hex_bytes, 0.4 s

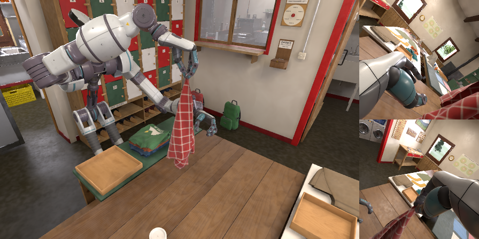R 36 247 789, 20 98 -4, 95 -20 -23, 0, tips 18 51 153, 30 62 155, 6 62 154. L 141 617 937, -34 18 -92, -94 -3 34, 44, tips 22 -26 154, 30 -90 155, 6 -90 154. Base. Camera 902, 1 51 86, 100 -2 0

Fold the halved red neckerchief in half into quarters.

801800801807771AADFFF8008008008008008008008008008497A488D77E90E825A20800800800800800800800800800800800800
